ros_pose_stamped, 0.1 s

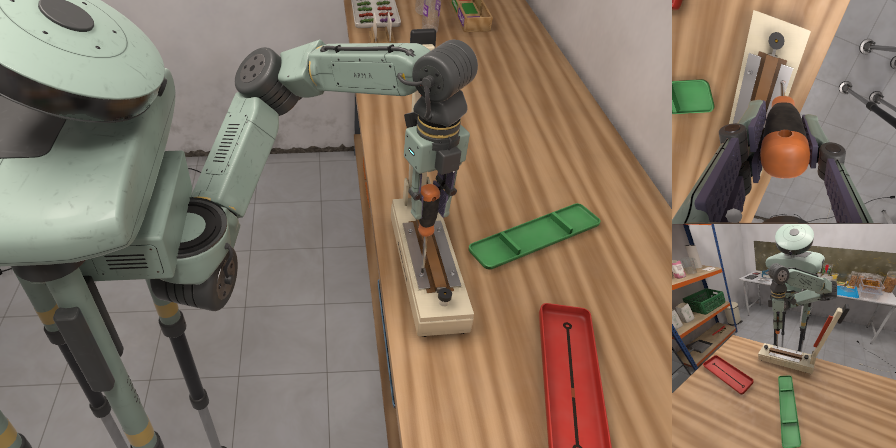R 616 74 245, 0 0 -100, -94 -34 0, 31. Base. Camera 438 -662 889, 2 73 -68, 100 -4 -1
pose: {position: {x: 0.6159, y: 0.0741, z: 0.2447}, orientation: {x: -0.819, y: 0.574, z: 0.000, w: 0.002}}
gripper: {position: 0.0310}
base: {forward: 0.0000, left: 0.0000, turn_left: 0.000}

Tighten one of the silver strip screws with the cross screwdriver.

pose: {position: {x: 0.6157, y: 0.0731, z: 0.2449}, orientation: {x: -0.933, y: 0.359, z: 0.000, w: 0.002}}
gripper: {position: 0.0217}
